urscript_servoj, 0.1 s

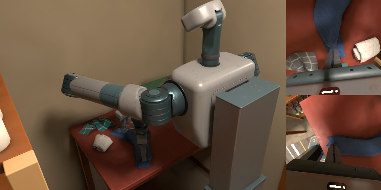R joints 62 -7 -101 107 -116 89 57, 307 168 42, -6 3 -100, 85 -51 -7, 3. L joints 89 23 -124 106 -117 61 -71, 588 122 46, 23 6 -97, -25 97 0, 5. Torso joints 793. Base. Camera -520 660 980, 73 -46 -50, -56 -82 -7
servoj([1.0882, -0.1189, -1.7569, 1.8693, -2.0272, 1.5451, 0.9974]) # right
rq_move(248) # right
servoj([1.5573, 0.4045, -2.1603, 1.8534, -2.0499, 1.0731, -1.2319]) # left
rq_move(246) # left
set_torso([0.793])
set_base([0.000, 0.000, 0.0000])

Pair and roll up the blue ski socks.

servoj([1.0717, -0.1409, -1.7819, 1.8284, -2.0587, 1.5368, 1.0007]) # right
rq_move(255) # right
servoj([1.5290, 0.4125, -2.1719, 1.8340, -2.0808, 1.0548, -1.2343]) # left
rq_move(252) # left
set_base([0.000, 0.000, 0.0003])
